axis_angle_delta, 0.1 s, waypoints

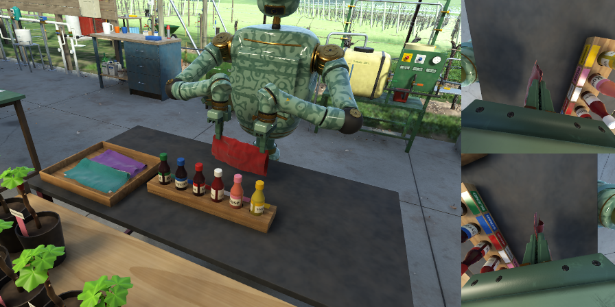R 366 -84 172, -1 1 -100, -100 3 1, 2. L 375 114 170, -1 0 -100, 100 -4 -1, 2. Base. Camera 1303 411 666, -80 -37 -48, -45 89 5

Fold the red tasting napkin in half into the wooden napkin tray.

right position: 0.0 0.0 0.0; rotation: -1.00 0.05 0.01 0.3; gripper: 0.0
left position: 0.0 0.0 0.0; gripper: 0.0
base: 0.2 -5.5 -1.3
